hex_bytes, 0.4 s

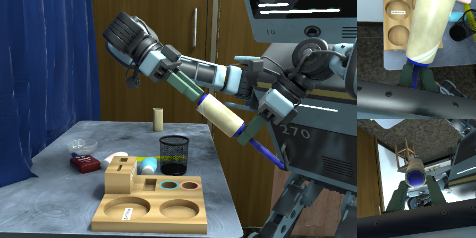R 39 109 690, 77 59 -22, 27 0 96, 38. L 145 196 658, -57 81 16, 27 0 96, 15. Base. Camera 373, 1 24 97, 100 -3 0

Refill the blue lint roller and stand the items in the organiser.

8067FE8FD800800800A84800800800800800800FFC800800800
